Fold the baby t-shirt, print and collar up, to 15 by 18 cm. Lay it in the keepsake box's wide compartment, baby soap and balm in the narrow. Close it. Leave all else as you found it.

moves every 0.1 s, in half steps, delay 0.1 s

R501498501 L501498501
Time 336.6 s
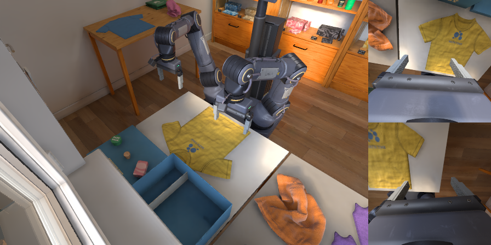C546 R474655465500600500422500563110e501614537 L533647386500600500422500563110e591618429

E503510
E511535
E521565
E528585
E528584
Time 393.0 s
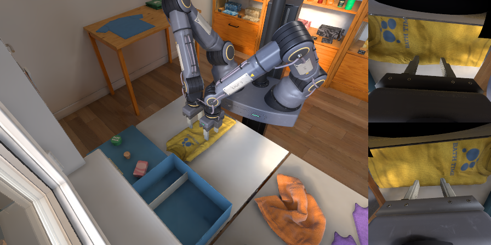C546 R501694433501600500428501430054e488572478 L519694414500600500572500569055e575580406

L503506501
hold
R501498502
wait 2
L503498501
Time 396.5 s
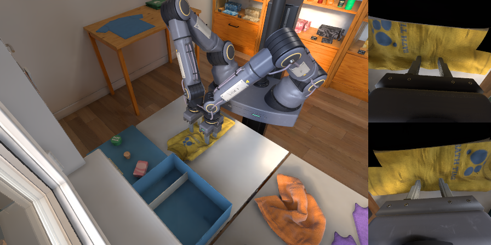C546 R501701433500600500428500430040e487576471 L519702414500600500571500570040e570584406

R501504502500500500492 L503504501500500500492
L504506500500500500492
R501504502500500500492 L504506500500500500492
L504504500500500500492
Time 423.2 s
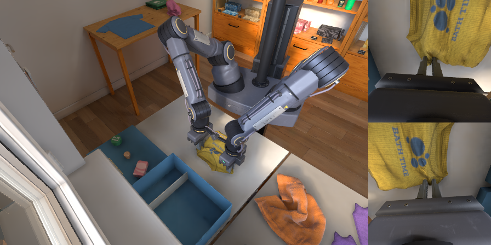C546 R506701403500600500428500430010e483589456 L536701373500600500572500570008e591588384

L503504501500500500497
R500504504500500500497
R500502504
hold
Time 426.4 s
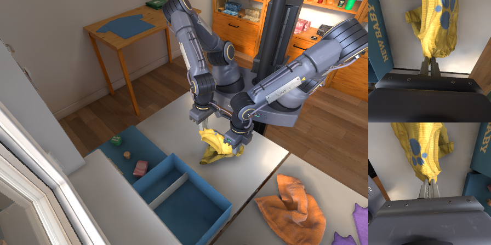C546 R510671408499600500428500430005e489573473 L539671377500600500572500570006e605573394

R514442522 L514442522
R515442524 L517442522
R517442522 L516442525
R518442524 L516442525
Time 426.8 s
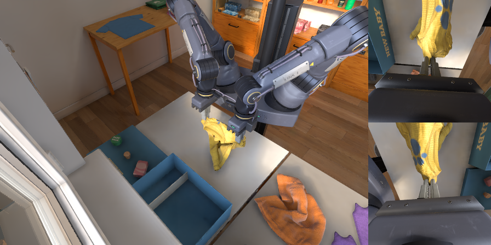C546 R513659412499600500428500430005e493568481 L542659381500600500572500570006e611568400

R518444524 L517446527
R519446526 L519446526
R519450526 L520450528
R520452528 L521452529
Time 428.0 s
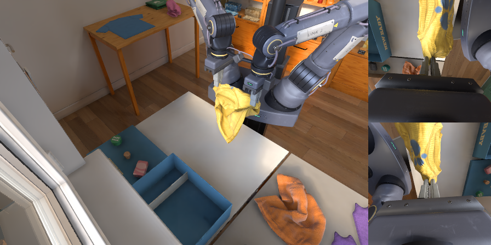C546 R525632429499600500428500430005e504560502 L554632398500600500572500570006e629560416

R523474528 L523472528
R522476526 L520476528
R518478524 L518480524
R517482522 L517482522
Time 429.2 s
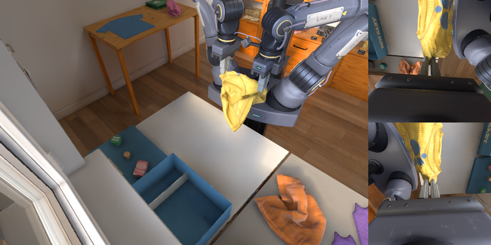C546 R531624437500600500428500430005e509559511 L561624407500600500572500570006e637559423

hold
hold
hold
R501498502500500500540
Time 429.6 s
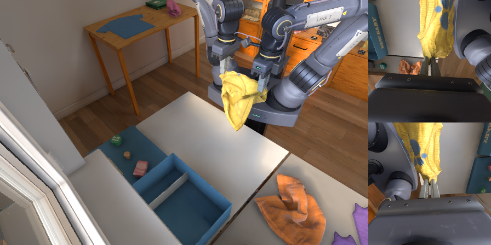C546 R531624437500600500428500430005e509559511 L561624407500600500572500570006e637559423

R501498502500500500540
R501498502500500500540
R501500502500500500538
hold
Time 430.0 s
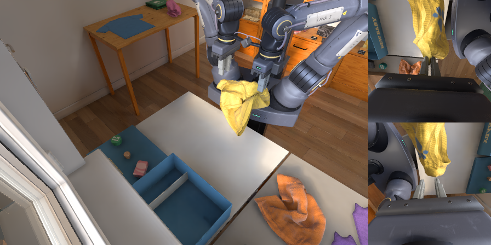C546 R531624437500600501428500430033e509559511 L561624407500600500572500570006e637559423

hold
hold
hold
hold
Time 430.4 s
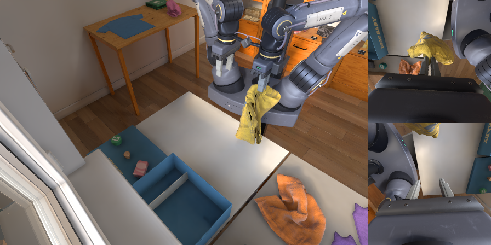C546 R531624437500600501428500430049e509559511 L561624407500600500572500570006e637559423

hold
R499496503498502501500 L499496503
R496490505498504501500 L496488505500498500500
R491484508500506500500 L492480505501496502500
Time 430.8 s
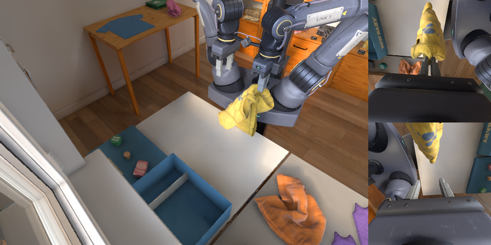C546 R531624437499600500428499431049e509559511 L560624407500600500572500570006e637559423

R486480511499508498500 L490476506
R483482514499512498500 L488472508500496500500
R481486515500512500500 L486472511500494500500
R478492517500514500500 L484470513500494500500
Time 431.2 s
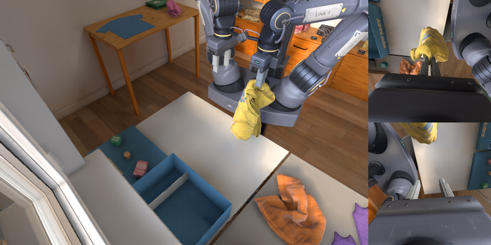C546 R528620439500600500423500436049e511559515 L558619408500600500569500572006e635559422

R473496517500518500500 L484470513500492500500
R472500520500520500500 L484470515500490500500
R469502522500522500500 L482470516500488500500
R466504524500524500500 L482468516500488500500
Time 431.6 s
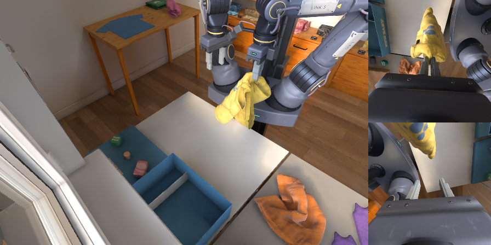C546 R522620442500600500416500446049e514559520 L554613410500600500565500576006e632558421

R463504524500524500500 L481468519500486500500
R463504524501524502500 L481470519500486500500
R461506525501524502500 L481472519500488500500
R460506526500524500500 L482474521500488500500
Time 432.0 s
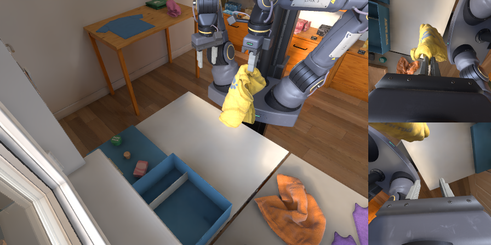C546 R514621447500600500407500462049e518560525 L550606414500600500557500582005e628558419

R460506526500524500500e529500515 L482476521500488500500
R459508524500526500500 L482478521500488500500
R459512522501528502500 L484482520500488500500
R459516522501530502500 L484484520501488502500
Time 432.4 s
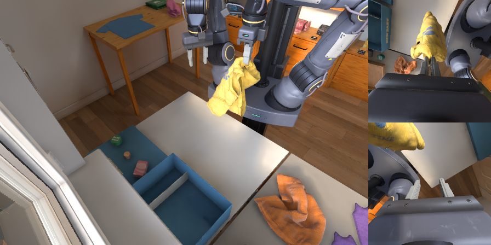C546 R505623452501600500402501480049e524560528 L546602418500600500550500586005e623558418

R459520522500530500500 L484484520501490502500
R458524520498530501500 L487484520500490500500
R461526518498526501500 L489486519500490500500
R463528517500524500500 L488488518500490500500
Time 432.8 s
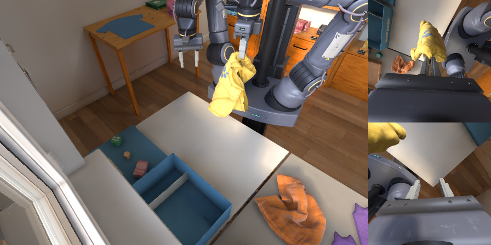C546 R496628456500600499400500501049e526559528 L543599422500600500544500590005e619558418

R465528516500524500500 L489490516500492500500
R465526513501522502500 L491492515500494500500
R470524512501520502500 L493494514500494500500
R476522511500518500500 L494494513500494500500
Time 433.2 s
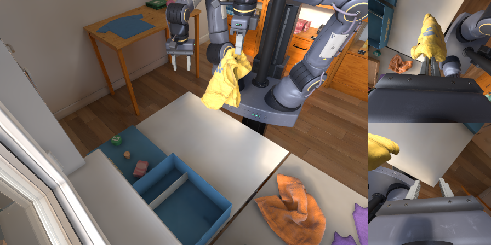C546 R488634459500600500402500518049e526559526 L540597425500600500539500592005e616558419

R478520510500516500500 L496496512501494502500
R484514508500510500500 L498496508
L500498504500498500500
hold
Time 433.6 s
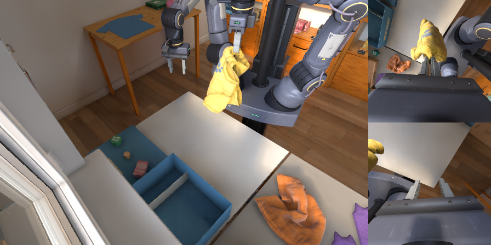C546 R484638461501600500404501527049e524558525 L539596427500600501536499593005e614558419

hold
hold
hold
hold
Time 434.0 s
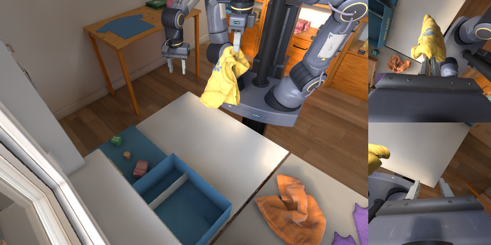C546 R484637461500600500404501527049e524558525 L539596427500600500535500593005e614558419

hold
hold
hold
hold
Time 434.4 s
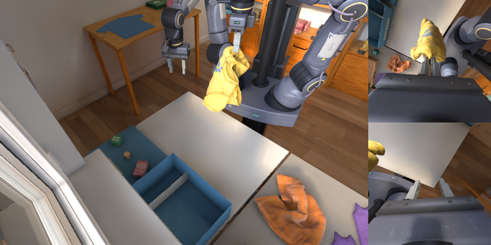C546 R484637461500600500404500527049e524558525 L539596427500600500536500593005e614558419

hold
hold
L504498500
hold
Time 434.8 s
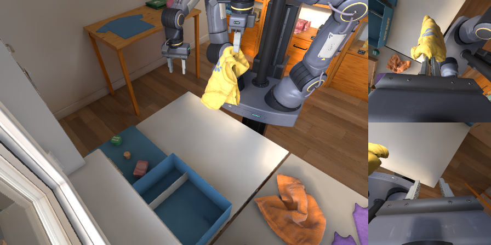C546 R484637461500600500404500527049e524558525 L539596427500600500536500593005e614558419

hold
hold
hold
hold
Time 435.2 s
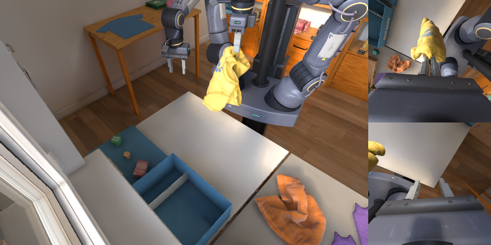C546 R484637461500600500404501527049e524558525 L539596427500600500536500593005e614558419

hold
hold
hold
hold
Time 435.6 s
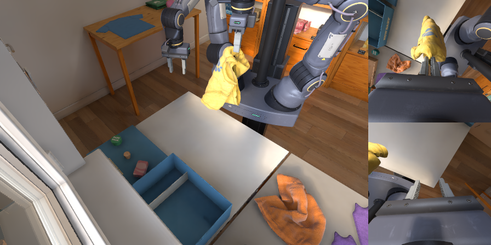C546 R484637461500600500404501527049e524558525 L539596427500600500536500593005e614558419

hold
hold
hold
hold
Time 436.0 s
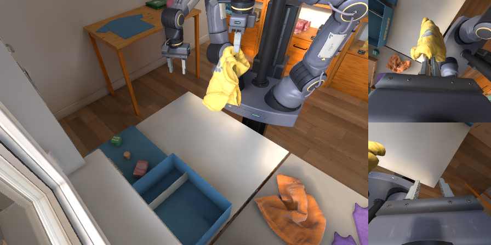C546 R484637461500600500404501527049e524558525 L539596427500600500536500593005e614558419

hold
hold
hold
hold
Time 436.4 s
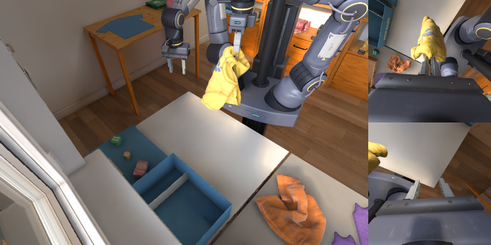C546 R484637461500600500404501527049e524558525 L539596427500600500536500593005e614558419

hold
hold
hold
hold
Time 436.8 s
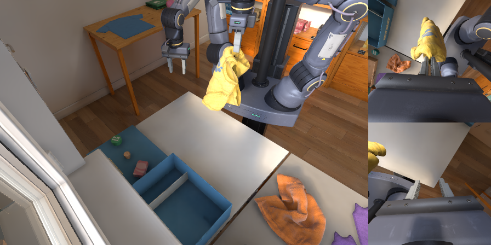C546 R484637461500600500404501527049e524558525 L539596427500600500536500593005e614558419

hold
hold
hold
hold
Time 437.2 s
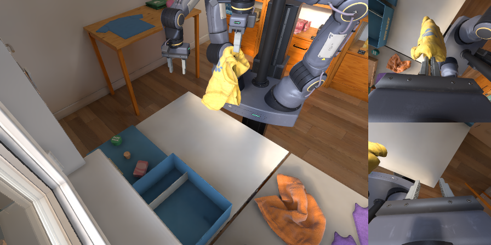C546 R484637461500600500404501527049e524558525 L539596427500600500536500593005e614558419

hold
hold
hold
hold
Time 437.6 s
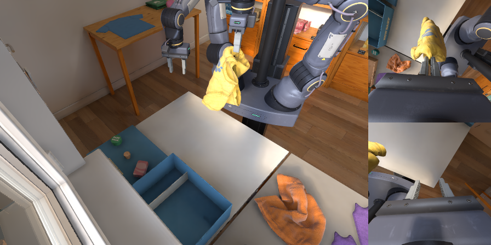C546 R484637461500600500404501527049e524558525 L539596427500600500536500593005e614558419

hold
hold
hold
hold
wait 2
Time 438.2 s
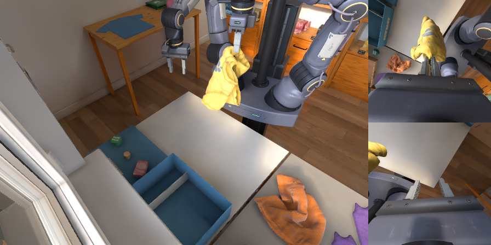C546 R484637461500600500404501527049e524558525 L539596427500600500536500593005e614558419

Re490502506
hold
Re485506510
R503500501500502500500 L503500501498498501500
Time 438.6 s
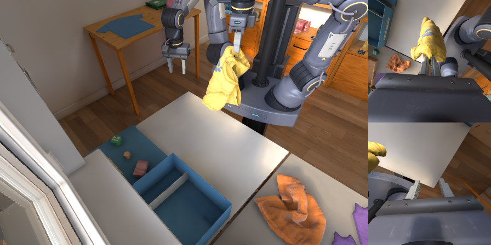C546 R484637461500600500404500527049e523559526 L539596427500600500536500593005e614558419

R508500497498502501500 L498500497498494501500
R514500496498504504500 L495502492500490500500
R519502493494504506500 L491504487500486500500
R522504490494504506500 L490506485500484500500
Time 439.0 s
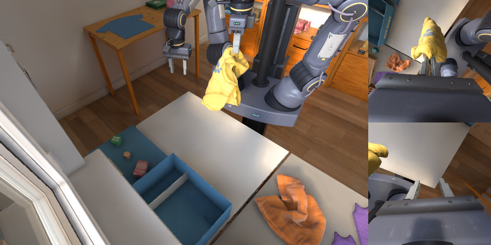C546 R486638460498600498404499529049e523560528 L537597425500600500530500596005e613558419

R526504488493506504500 L489506483500482500500
R528504489493508504500e502506518 L487506480500480500500
R529504486492508505500e499508520 L486506478499478503500
R531506485491508508500 L486508478499476503500
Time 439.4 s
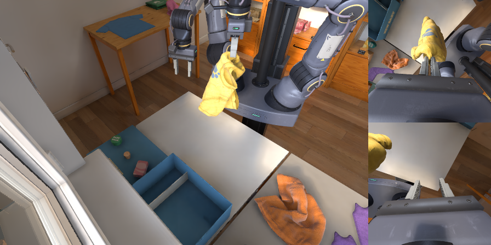C546 R490639457495600494406497534049e524560530 L535598421500600500518500598005e611559418

R532506484491508508500 L487508475500474500500
R535506484491508508500 L485508474500474500500
R534508483490508506500 L483508473500472500500
R535508480490510506500 L483510473498470501500
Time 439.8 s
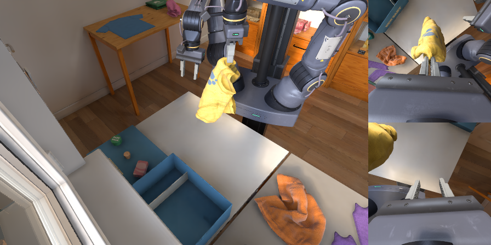C546 R497641454488599488408494539049e524562533 L531600416500600500500500600005e608560417

R535510477490510506500 L483510473498470501500
R536510479489510509500 L483510473500470500500
R535510477489510509500 L484510475500470500500
R536510475489510509500 L484512475500468500500
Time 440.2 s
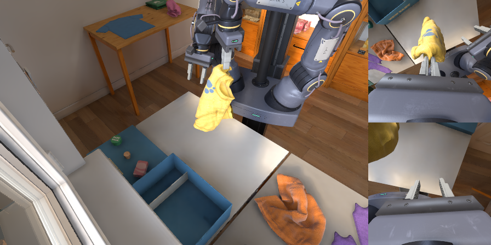C546 R504643449482597482412492547049e524562534 L527602410500600500478500598005e604561416

R535512473488510508500 L484512475498468501500
R534512471487510509500 L484512472498468501500
R531512471487508509500 L485510474501470502500
R530512469485508507500 L487510475501470502500
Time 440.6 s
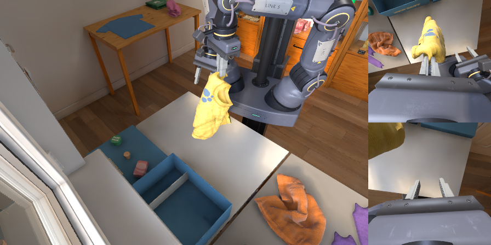C546 R511646443474593475416491554049e521561530 L523605404500600499456501590005e600562415

R530512469484508508500 L485512476500470500500
R529512472484508508500 L486512478498470501500
R531514471484508508500 L486510478498470501500
R531514471485508507500 L489510479500472500500
